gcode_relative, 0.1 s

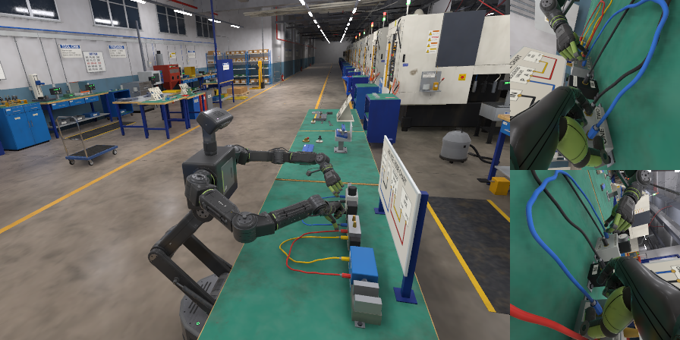R 635 -87 46, 54 15 -83, -2 99 17, 27, tips 17 17 107, 16 74 108, 6 43 74, -10 40 66, -21 40 60. L 636 181 47, 54 -14 -83, 0 99 -17, 25, tips 16 -19 106, 16 -75 108, 7 -44 74, -10 -40 66, -21 -39 60. Base. Camera 593 -1250 743, -25 90 -36, 97 25 -5

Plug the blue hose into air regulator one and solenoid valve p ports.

T1 G91 G1 X-9.3 Y-0.7 Z13.5 A0.0 B0.0 C0.0 S28.0
T2 G91 G1 X-9.1 Y0.1 Z14.1 A0.0 B0.0 C0.0 S25.2
